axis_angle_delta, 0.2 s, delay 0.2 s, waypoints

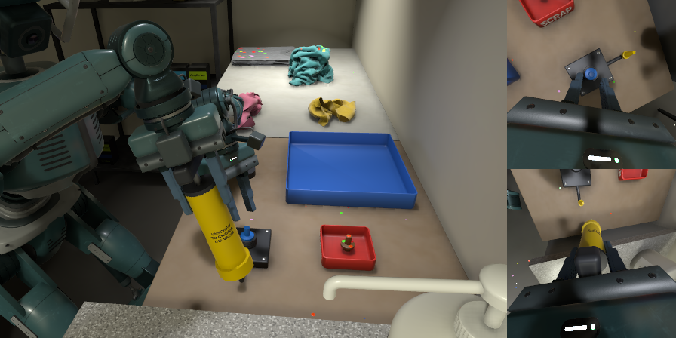R 512 -171 239, 29 3 -96, 89 35 28, 45. L 498 -4 95, 33 -17 -93, -46 -89 0, 32. Base. Camera 717 -550 539, -29 81 -51, 95 32 -3

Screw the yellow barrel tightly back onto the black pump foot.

right position: -0.1 6.3 -0.5; rotation: -0.16 0.93 0.33 7.2; gripper: 3.6
left position: 0.5 5.6 2.3
base: 0.0 0.0 0.0
